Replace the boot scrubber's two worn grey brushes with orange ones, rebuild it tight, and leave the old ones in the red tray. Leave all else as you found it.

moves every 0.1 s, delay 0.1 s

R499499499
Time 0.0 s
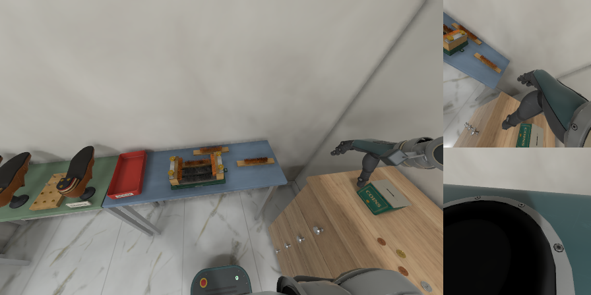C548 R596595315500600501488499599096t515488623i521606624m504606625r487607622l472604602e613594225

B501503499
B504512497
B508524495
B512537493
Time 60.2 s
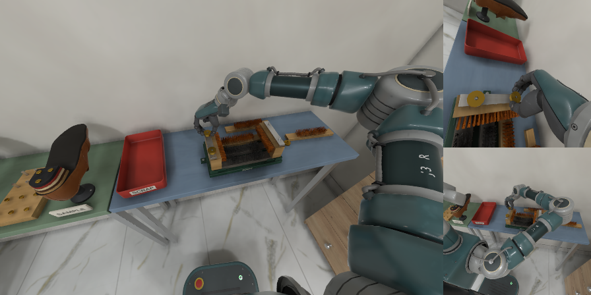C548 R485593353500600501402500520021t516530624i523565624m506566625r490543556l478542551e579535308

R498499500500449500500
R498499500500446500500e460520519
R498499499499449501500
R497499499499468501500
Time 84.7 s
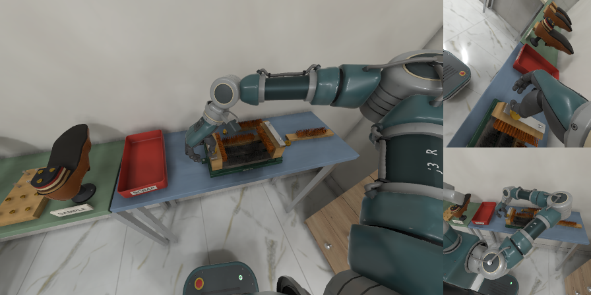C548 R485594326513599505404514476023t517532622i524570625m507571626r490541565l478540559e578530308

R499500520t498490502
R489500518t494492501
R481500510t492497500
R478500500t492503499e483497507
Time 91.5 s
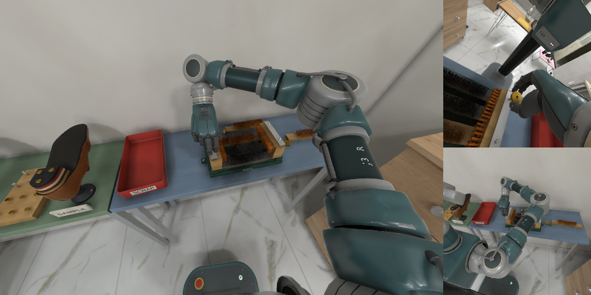C548 R490588331499600500515501401021t514529624i523564624m506566625r490543556l478542551e553541318

Rt502519494i499492498m499490496
Rt502520494m499489496
hold
R498497500500502500500t502517495i499493498m500490496
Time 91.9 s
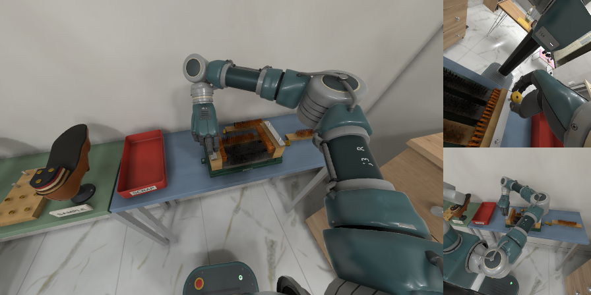C548 R490588331499600500515501401021t514529624i524564625m506566625r490543556l478542551e554541318

R497490501500508500500t501514496i499494498m500491497
R495484503501519500500t501513496i499495498m500492497e507491497
R493481506501535500500t501509498i499497499m500494498e515488495
R491481509500547500500t501508498i499498499e523490493
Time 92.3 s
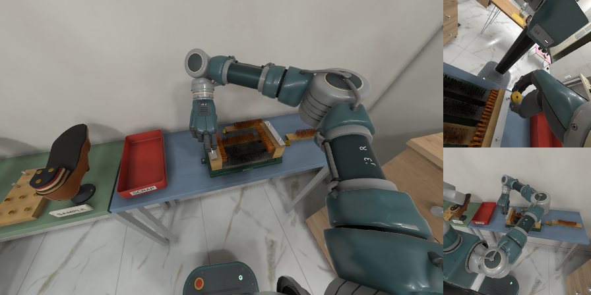C548 R489585332499600501502501400021t514529624i524564625m507566625r490543556l478542551e555539317

R489483510500553500500t501509498i499497500e527490491
R488486510500554500500t501511497i500496499e529490489
R488488509500554500500e531488486
R488490510500554501500e529484484
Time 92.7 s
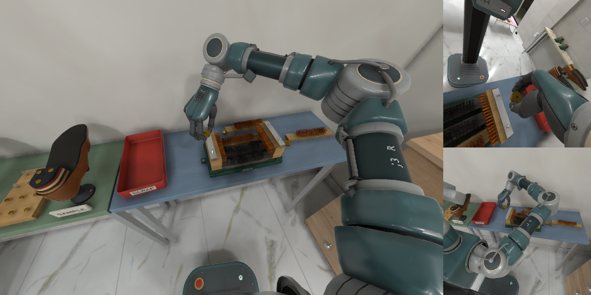C548 R485578336500600501436501423022t515528624i523565625m507566625r490543556l478542551e565534314

R488491510500555501500e525478482
R488493510500554500500e518473482
R488494509501552500500e508466482
R488496509501549500500e497458481
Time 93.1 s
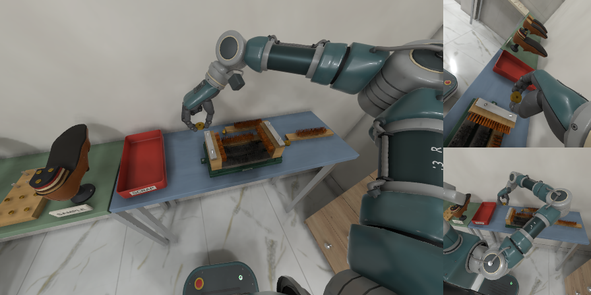C548 R480574341500600500401500489022t515529624i524564625m507566625r490543556l478542551e575525307

R489498508501547500500e485451479
R489500508501545500500e468441475
R489501507501543500500e452438472
R490502508501543500500e439443469
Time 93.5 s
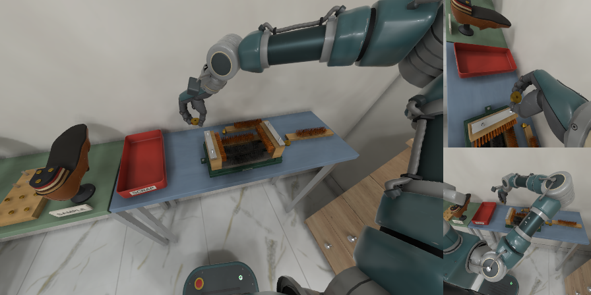C548 R476573345500600499416500554022t515529624i524564625m507566625r490543556l478542551e568505298

R491504509501544499500e430454470
R491506510500548499500e433474481
R490509511500551500500t502510497e447497501
R489514511501553500500e459519521
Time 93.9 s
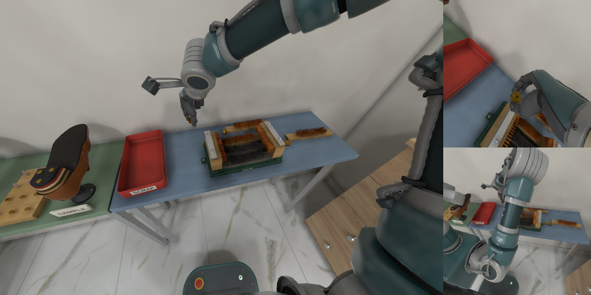C548 R472575349500600499464500593022t515529624i524564625m507566625r490543556l478542551e543487288

R488519511501554499500e463535534
R487527511500554499500e463550542
R487536510500553500500e464563544
R489548508500548500500e467574542
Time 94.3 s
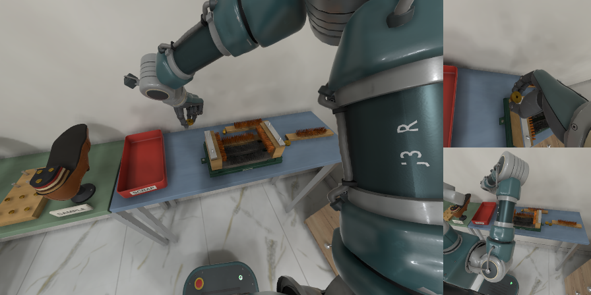C548 R468583354499600500539500592022t516529624i524564625m507566625r490543556l478542551e527499299

R491557506500541500500e472580535
R495561504500529499500e482580527
R498559501501518499500e491574519
R500546500501508500500e497556512
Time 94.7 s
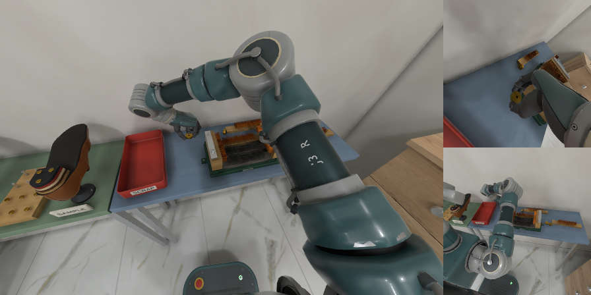C548 R464605357499600500583501555022t516529624i524564625m507566625r490543556l478542551e516530313

R500531499t500506499i499498499m499495498e501536506
R500514499e501519503
R500505498500500500500e500509501
R500501499t500508498m500496499e499503500
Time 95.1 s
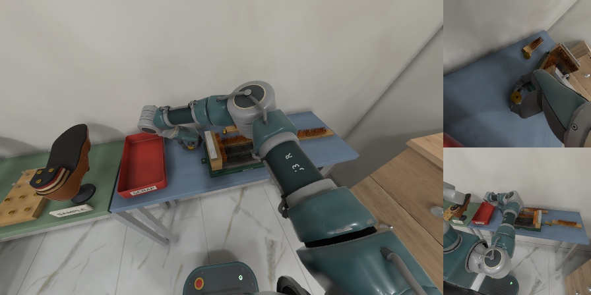C548 R464619357499600501587500549022t515528624i524565624m506566625r490543556l478542551e516547316

Rt500510498e498502500
Rt500511497i500497499m500495498
hold
Rt500508498i500497500m500496499
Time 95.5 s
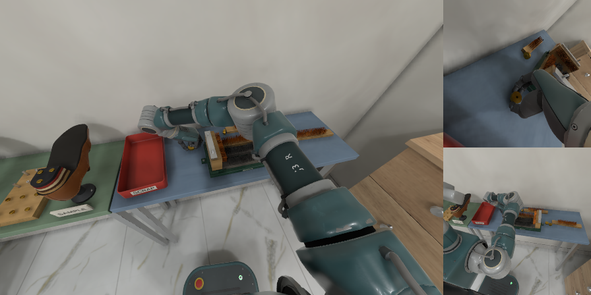C548 R464619357499600500587500548022t515528624i524565624m506566625r490543556l478542551e516547317

Rt500503500i500499500m500498500
Rt500499500i500501500m500501500
Rt500498500e500506501
Rt500498500i499502500m500502500
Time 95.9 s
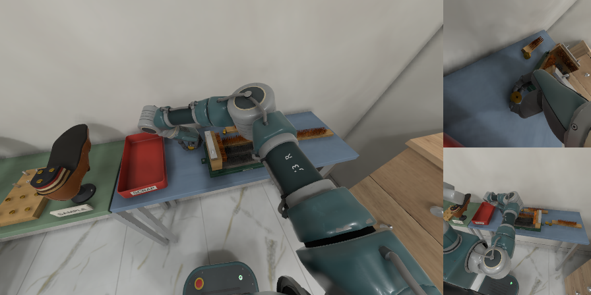C548 R464619358499600500587500548023t515528624i524565625m506566625r490543556l478542551e516547317

Rt500497500i499503500m500503500
Rt500496500i500503500m500504500
Rt500495500m500504500
Rt500495501i500502500
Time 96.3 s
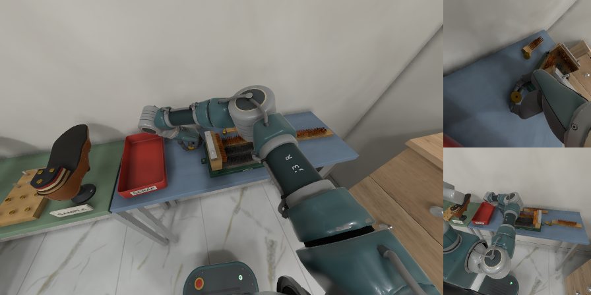C548 R464620358499600500587500548027t515527624i523568625m506569625r490543556l478542551e516549317

Rt500495501m500503501
Rm500502501
Ri500499500
Rt500496501e502504500
hold
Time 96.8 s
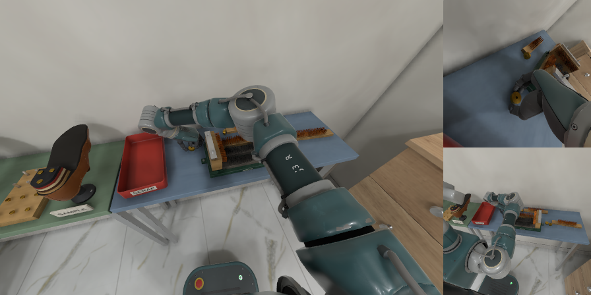C548 R464620358499600500587500548032t515523624i523570625m506571625r490543556l478542551e516549317

R499499499i500499500
R499488499m500500501e503504501
R499474499t501498500e506504502
R500459499t500501500i500501501r500498504l500499503e508495501
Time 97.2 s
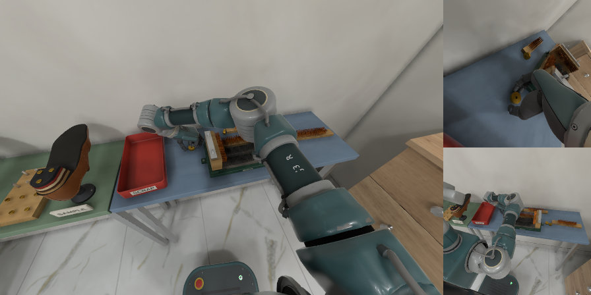C548 R464618357499600500587501549035t515521625i523568625m506572626r490543556l478542551e517550317

R500451499i500502500m500500499r500499504
R500454499i500502500r500498507l501498506
R499464499i500502500l501500503
R499480499r500500503l500500503
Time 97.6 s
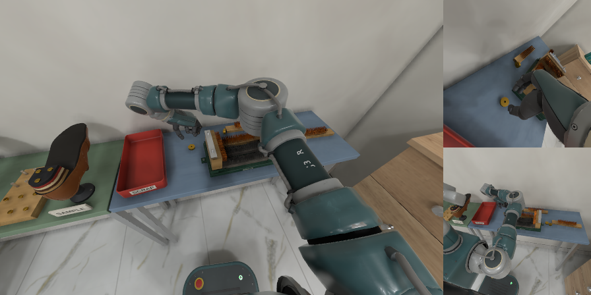C548 R464599357499600500587501549034t515521625i523570625m506572625r490541560l478540554e520544317

Rr500500502l500500502
Rr500500502
hold
Rr500500502l501500501
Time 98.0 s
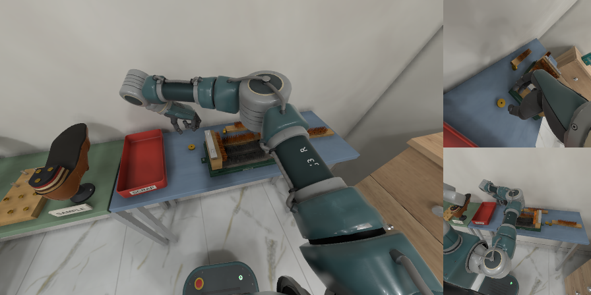C548 R464594357499600500587501549035t515521625i523571625m506572625r490541564l478540558e520541317

hold
Rt499499500i500502501m500499500
Rt500492501i499511502m500492496
Rt500480501i496522501m499478479
Rt500472499i493528498m500473459l500499501
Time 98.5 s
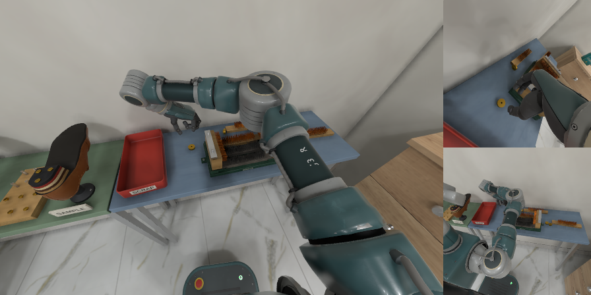C548 R464594357499600500587501549041t515517625i523579627m506566622r490541566l479540559e520541317

Rt500475497i494522497m501482460
Ri496512497m501494476
Rm500500489
hold
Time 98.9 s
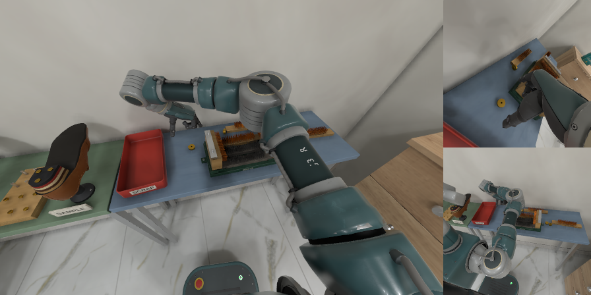C548 R464594357499600500587501549069t515489623i516604624m506543578r490541566l479539560e520541317

Rm500501497
hold
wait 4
R501499498500498500500t500502501i499500500
R503497497500488500500t500511501i499494500e513488501
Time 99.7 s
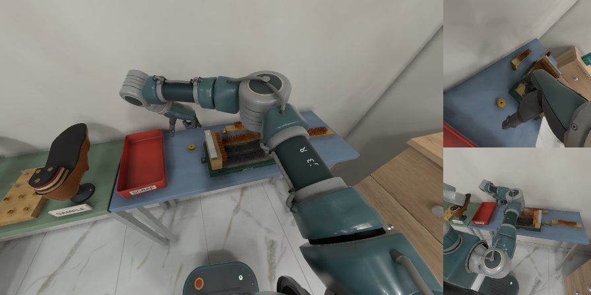C548 R464594357499600500587501549070t515488623i516602625m506544574r490541566l479539560e520541317

R507495495501475500500t500515501i500489500e526479502
R512493492500461500500t500513499i500489497e545477502
R515492489500450500500t500509494i500489490e561485501
R516491488500445501500t500511488i501488483e568495499
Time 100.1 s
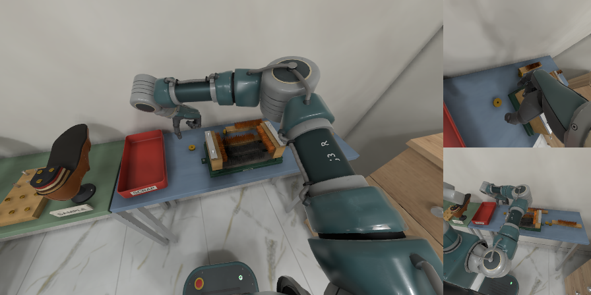C548 R467593355500600500560500580048t515504624i515589624m506544574r490541566l479539560e530535317

R516491488500443501500t501511484i501489486e569502495
R516493488500443500500t501510488i501491492e568505490
R515494488500444500500t500505493i500497498e564509486
R514496488500446500500t500503498i501497500e556513484
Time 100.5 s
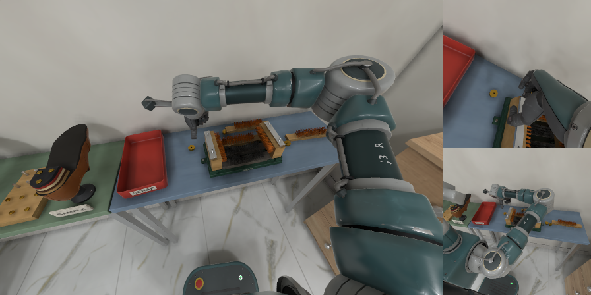C548 R474590351500600500483500598027t516517608i516574608m506544574r490541566l479539560e558534316

R513497489500449500500t500502500i500499500e547514484
R512499491500452500500t500502499i500497499m500500499r500500499l500500499
R511500492499455501500t500502500i500499500m500499500l500501500
R511502492499456501500i500498500
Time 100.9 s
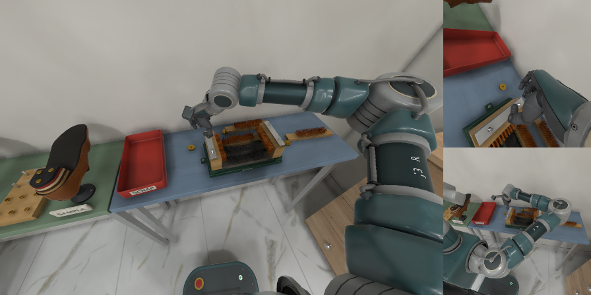C548 R479589347500600501422500563023t516520606i517572607m506544574r490541566l479539559e577539310

R512503492500455500500i500500501e508531499
R512505491500455500500i500498500e500544504
R511507492500458500500t501501500i500501500m500501500l500499500e492543506
R509507493500464500500
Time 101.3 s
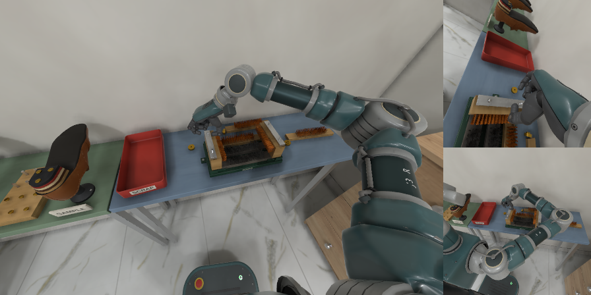C548 R485590344499600500400499505021t516521607i517571608m506543574r490541566l479540560e582551309

R505504494500475500500
R502501497500488500500r500500501
hold
hold
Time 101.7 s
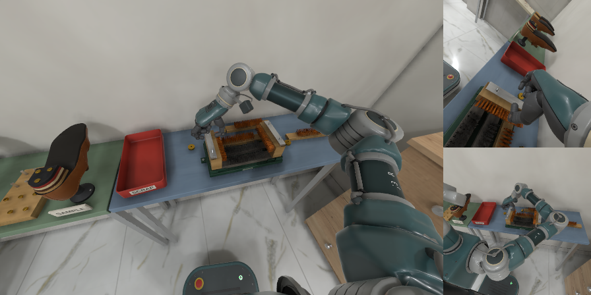C548 R487591342499600500403499475021t517522607i517572608m506544574r490541566l478539560e579558310

R499501499
R499508499
R499516499
R500520499
R499519498
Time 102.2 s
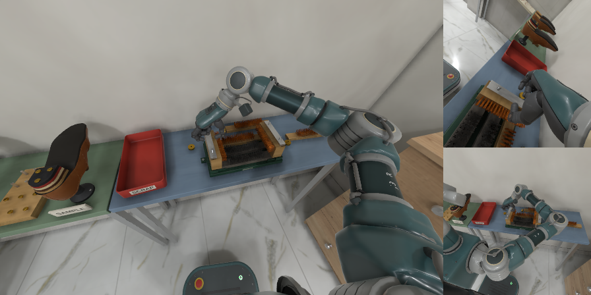C548 R487594342499600500403499475021t517522607i517572608m506544574r490541566l478539560e579560310

R499512498
R499505498501500499500
hold
hold
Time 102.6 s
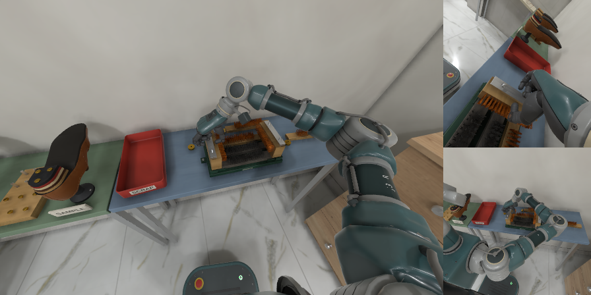C548 R487599342500600500403500476021t517522606i517572608m506544574r490541566l478539560e579562310

R499500500t500503500i500497500
Rt501508500i501492500
Rt500512500i501488500
Ri501489500
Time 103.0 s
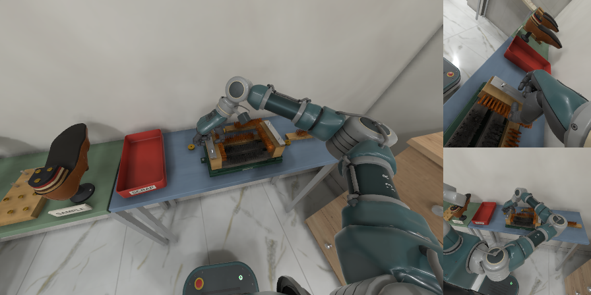C548 R487599343500600501403500476017t517525606i517569608m506544574r490541566l478539560e579562310

R499500499500500501500t500506500i501495500
Rt500495499i501498498r500500499
Rt500497498i501496496m500500497r500500497l501501498
Rt500500498i501494496
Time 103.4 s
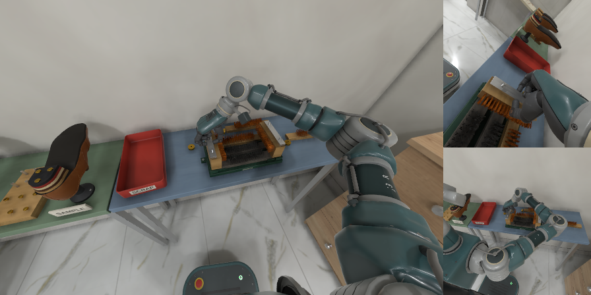C548 R487599343499600501403500476009t517530607i518563609m506544574r490541566l478539560e579562310

Rm500500497r500500497l501501497
R500499499t501504499i501493498m500500497r500500497
R500494499t501504499m500500497r500500497l500500498
R500489499m500500497r500500497l500500498
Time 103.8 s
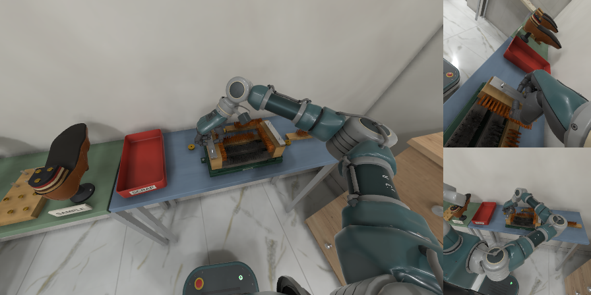C548 R487600343499600501403500476009t517529606i518562607m506544570r490541562l479540556e579562310

R499485499i501492497m500500497r500500497l500500498
R499484499m500500497l500501498e499491501
R498484499t499503498m500500497r500501497l500501498e499490501
R494485498500501500500
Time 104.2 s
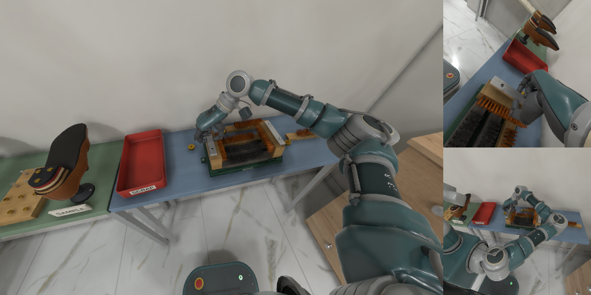C548 R487595342499600501403499475008t518530606i518562609m506544566r490541559l479540554e579560310

R479493493m500501498l500501498
R464502488m500501498r499501499
R454518485
R453532484e470512511
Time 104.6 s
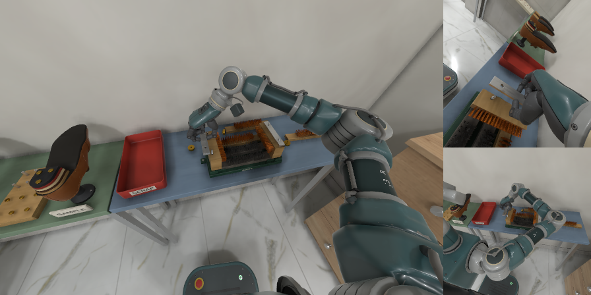C548 R479593340499600500403499476009t518530606i518562609m506545564r490542557l478542552e574559313

R459546486i502492496r500501499e473517508
R469551489
R481550492
R490543496
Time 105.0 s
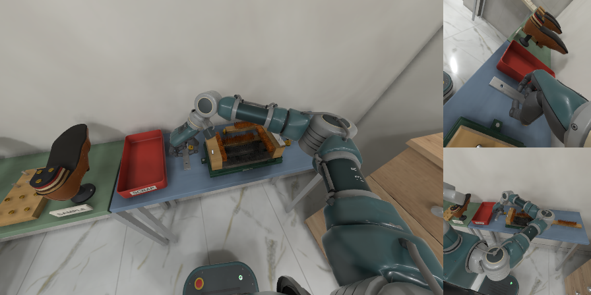C548 R463609335500600500403500476009t518530606i518562609m506545563r490543556l478542551e563565316

R496531498
R499519498
R500508499
hold
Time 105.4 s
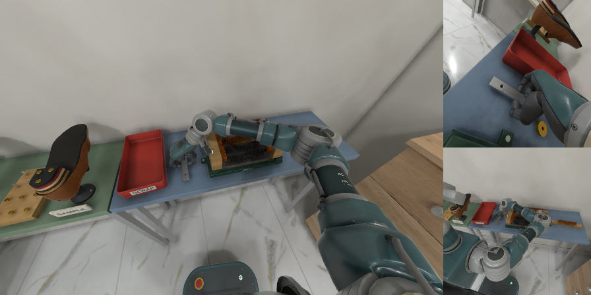C548 R460623334499600500403499476009t517530606i519563609m506545563r490543556l478542551e560573315

hold
Rt500501499i500496498
Rt500501500i500499500
Rt500499500i500501500
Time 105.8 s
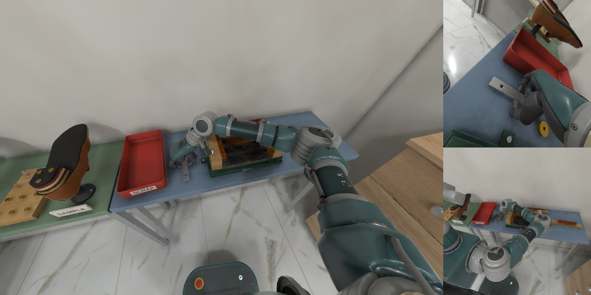C548 R460624334499600500403499476009t518530606i518562608m506545563r490543556l478542551e560573315

Rt500498500i500502500
Rt500497500i500503500
Rt500497500i500503500
Rt499491501i499510500m500499504r500500503l501498502
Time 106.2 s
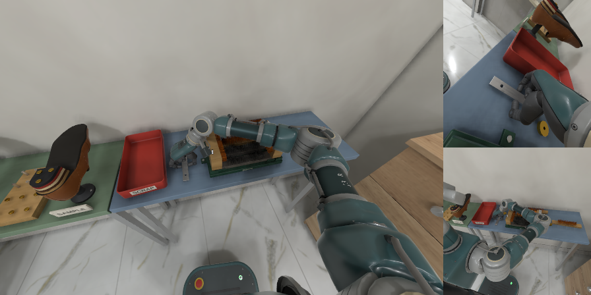C548 R461624334499600500403499476012t518528607i519564608m506545563r490543556l478542551e560574315

Rt499491501i498510500m500500506r500499504l501498503
Rt499492500i498509500m500500506r500498507l500498506
Rt499495499i498505500m500500506
Rt500500499i499501500m500499506r500499506l500500505
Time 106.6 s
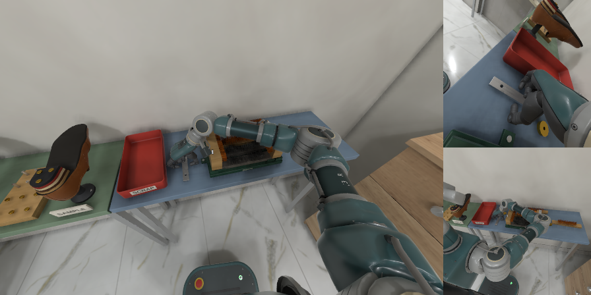C548 R461624334499600500403499476025t517519607i517574607m506545568r490541560l479539555e560573315

R499500499t500503500i500497500m500499504r500500503
Rt500506499i501494499m500500499r500500499l501500499
Rt500507499i501493498m500500497r500500497l501501497
R499495499i501495499m500500497r500500497
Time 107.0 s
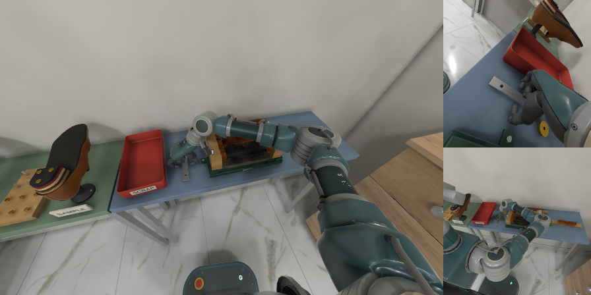C548 R461624334499600500403499476022t516521606i517572607m506544573r490541565l478539559e560573315

R499486499t500504499i500497499m500500497r500500497l501501498
R499478499t500497501i499504502m500500503r500500502l500499503
R500474499m500500504r500499503
R504466501r500500504e505481502
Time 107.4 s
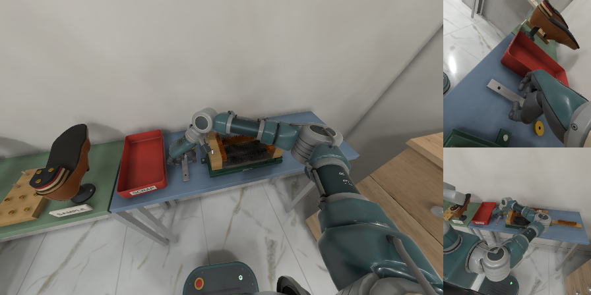C548 R460619334499600500403499476015t516526605i517568606m506544570r490540562l479540556e561571316

R513456503e511475501
R526452507
R541458510
R552468513
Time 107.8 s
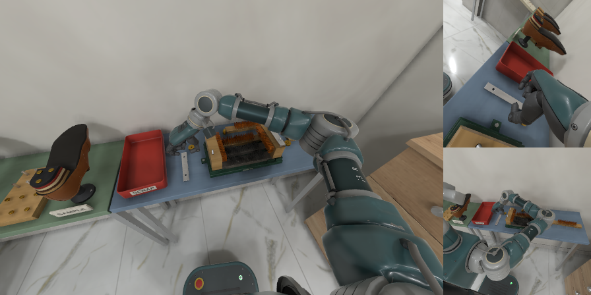C548 R466603336499600501403499476021t516522606i517572608m506544574r490540566l479539560e565563316

R559478514
R561485515e538494481
R562491516e535495480
R562495516e531497480
